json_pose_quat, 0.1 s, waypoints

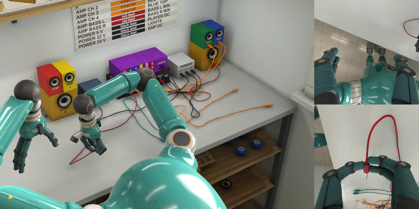R 398 -116 74, -3 -16 -99, 99 -14 0, 5, tips 0 -12 130, 12 10 130, -12 11 131. L 372 167 258, 0 0 -100, 0 -100 0, 126, tips 0 75 145, 12 -74 147, -12 -74 147. Base. Camera -604 873 1231, 49 -67 -56, -80 -60 2
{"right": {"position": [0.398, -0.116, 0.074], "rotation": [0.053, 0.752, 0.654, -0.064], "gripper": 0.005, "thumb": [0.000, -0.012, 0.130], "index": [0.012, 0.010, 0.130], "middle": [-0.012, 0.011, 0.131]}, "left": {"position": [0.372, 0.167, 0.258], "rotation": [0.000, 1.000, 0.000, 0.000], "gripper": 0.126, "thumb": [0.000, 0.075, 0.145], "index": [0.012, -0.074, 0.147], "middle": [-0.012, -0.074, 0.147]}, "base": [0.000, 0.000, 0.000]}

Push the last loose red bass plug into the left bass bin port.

{"right": {"position": [0.479, -0.160, 0.077], "rotation": [0.072, 0.534, 0.842, -0.040], "gripper": 0.000, "thumb": [0.000, 0.002, 0.121], "index": [0.012, -0.001, 0.124], "middle": [-0.012, -0.002, 0.124]}, "left": {"position": [0.372, 0.166, 0.258]}}
